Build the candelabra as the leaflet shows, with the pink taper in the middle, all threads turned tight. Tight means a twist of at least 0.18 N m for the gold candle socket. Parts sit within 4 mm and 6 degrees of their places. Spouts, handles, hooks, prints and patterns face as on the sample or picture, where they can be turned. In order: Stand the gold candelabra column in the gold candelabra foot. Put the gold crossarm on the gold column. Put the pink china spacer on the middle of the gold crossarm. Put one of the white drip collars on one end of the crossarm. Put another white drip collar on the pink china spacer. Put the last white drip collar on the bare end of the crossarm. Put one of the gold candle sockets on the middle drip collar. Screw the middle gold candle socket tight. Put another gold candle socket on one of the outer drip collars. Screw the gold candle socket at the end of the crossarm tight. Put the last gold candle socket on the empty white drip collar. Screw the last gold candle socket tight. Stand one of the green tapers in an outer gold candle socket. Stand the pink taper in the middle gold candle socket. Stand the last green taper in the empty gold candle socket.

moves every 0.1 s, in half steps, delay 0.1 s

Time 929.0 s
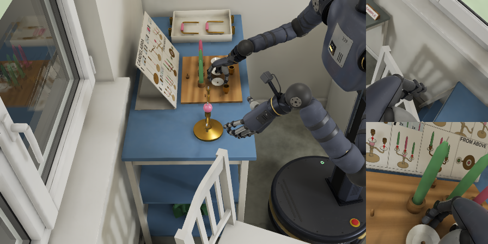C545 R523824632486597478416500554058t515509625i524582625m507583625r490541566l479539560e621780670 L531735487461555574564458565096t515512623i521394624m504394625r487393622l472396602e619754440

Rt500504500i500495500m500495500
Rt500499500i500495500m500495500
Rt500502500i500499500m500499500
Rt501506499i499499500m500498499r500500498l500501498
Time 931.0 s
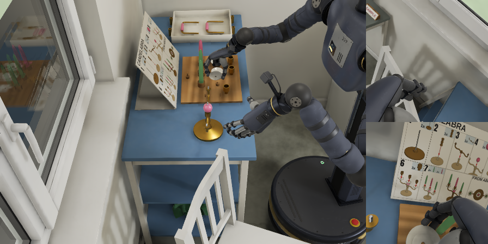C545 R519794607489597476410500544052t515512624i523578626m507579626r490541559l479540554e600780662 L531735487461555574564458565096t515512623i521394624m504394625r487393622l472396602e619754440

R485450412499492499500
R485458409499492499500
R485464409499490501500e441490431
R484470406499490501500e446488431
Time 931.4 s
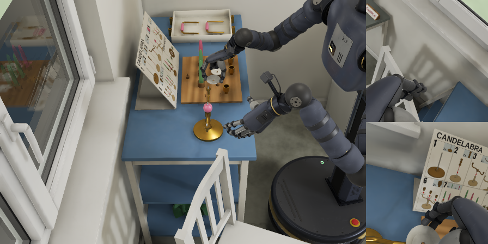C545 R515784587490596475408500538052t515512624i523578626m507579626r490541559l479540554e586781646 L531735487461555574564458565096t515512623i521394624m504394625r487393622l472396602e619754440

R484476403499492501500e452486425
R484484400500492500500
R484490400500492500500
R484496400499492501500e468478437
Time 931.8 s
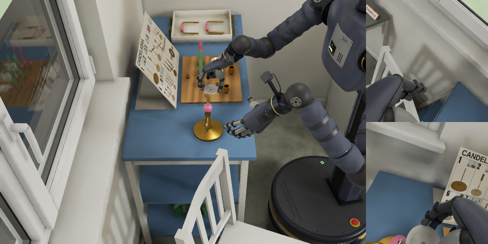C545 R512779569491596475406500533052t515512624i523578626m507579626r490541559l479540554e575778630 L531735487461555574564458565096t515512623i521394624m504394625r487393622l472396602e619754440

R484502400497490500500e458460457
R484504400497490500500t499506500i501497500e450446466
R484506406499492501500e458452457
R487518421499494501500e479474455
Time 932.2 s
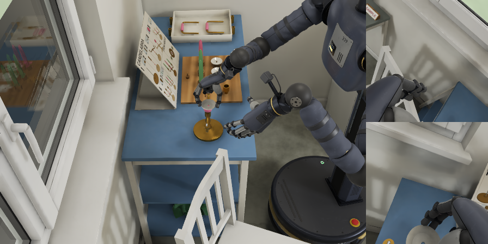C545 R508779544493596473403500526052t514512625i524578626m507579626r490541559l479540554e566770619 L531735487461555574564458565096t515512623i521394624m504394625r487393622l472396602e619754440

R491530438497494500500
R495534466499494501500
R499534492
R500522503
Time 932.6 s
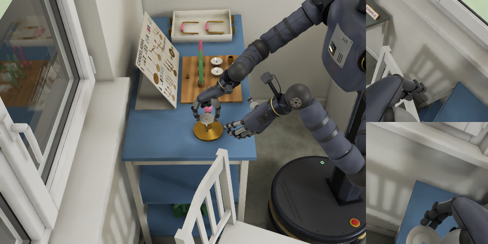C545 R507786533494596473402499521052t514512625i525578626m507579626r490541559l479540554e564767611 L531735486461554574564458565096t515512623i521394624m504394625r487393622l472396602e619754440

hold
Rt501507500m499496499
hold
R500500500
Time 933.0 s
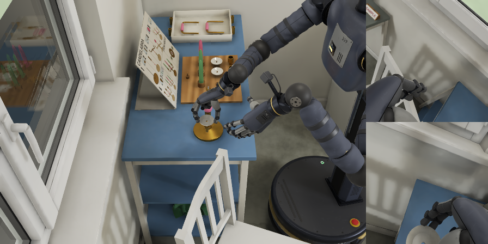C545 R506787533493596473402499522052t514512625i525578626m506579626r490541559l479540554e565768611 L531735487461555574564458565096t515512623i521394624m504394625r487393622l472396602e619754440

R501504501499500499500
R500510503
R499512501497500497500
R500512500
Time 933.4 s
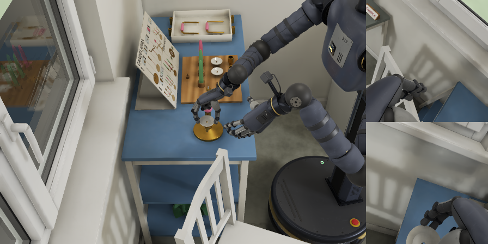C545 R506789533494596472402500522051t514512625i525578626m506579626r490541559l479540554e565769612 L531735487461555574564458565096t515512623i521394624m504394625r487393622l472396602e619754440

R500510500
R500508500t502506499i499497499m500497499
R501508501
R501510501
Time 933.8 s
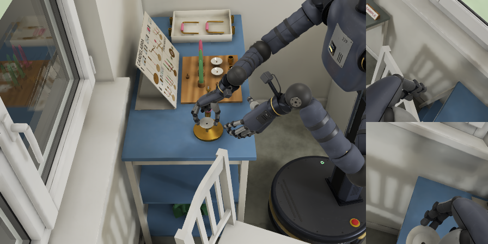C545 R506791533495596471402501522051t515512625i524577625m506579625r490541559l479540554e566770612 L531735487461555574564458565096t515512623i521394624m504394625r487393622l472396602e619754440

R500510500
R500510500
R500508500t499507500
R500506500
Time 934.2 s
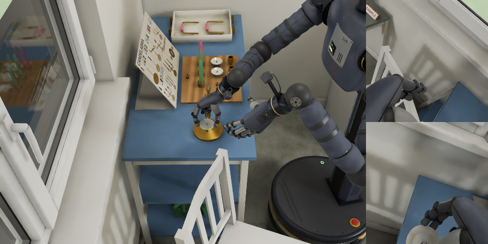C545 R506793533495596471402501521052t516511624i524577625m506579625r490541559l479540554e567770612 L531735487461555574564458565096t515512623i521394624m504394625r487393622l472396602e619754440

hold
hold
hold
R501498499t500504500i500498500m500498500
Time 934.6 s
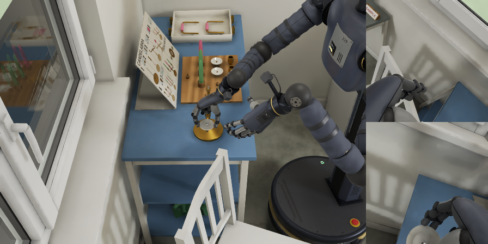C545 R506794533495596471402501522051t515512624i524577625m506579625r490541559l479540554e567771612 L531735487461555574564458565096t515512623i521394624m504394625r487393622l472396602e619754440

R500496500t500501500i500499500m500499500
R500496500t500499500i500501500m500501500
R501494501t500498500i500503500m500503500
R501478501500502500500t500497500i500504500m500504500
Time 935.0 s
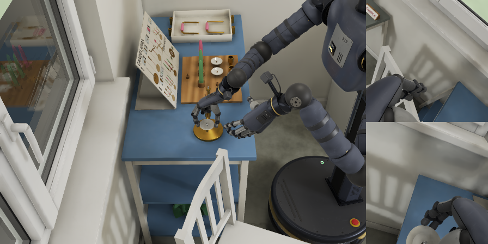C545 R506793533495596471402501522054t514510625i524578625m506580625r490541559l479540554e567770612 L531735487461555574564458565096t515512623i521394624m504394625r487393622l472396602e619754440

R500460506500504500500t500494500i500508500m500507500r500500501l500500501
R503456532500508500500t500496500i500508500m500507500r500500502l500499502e490488518
R510462565501512501500l501498503e494496543
R511470590500516500500r500500502l501498503e502504561
